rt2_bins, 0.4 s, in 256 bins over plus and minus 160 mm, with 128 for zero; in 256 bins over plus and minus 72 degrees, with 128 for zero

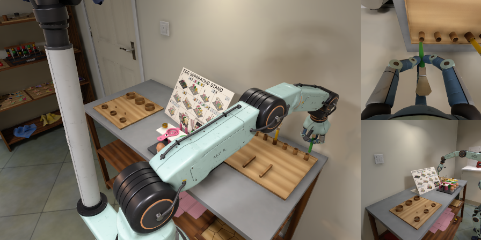R 766 -133 948, 35 0 -94, 47 86 17, 7, tips 0 -9 146, 11 7 147, -11 6 146. Base. Camera -191 -312 1596, 57 61 -55, 72 -70 -2

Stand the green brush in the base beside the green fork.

0 73 119 143 128 129 128 255 128 128 128 128 128 128 128 128 128 128 128 128
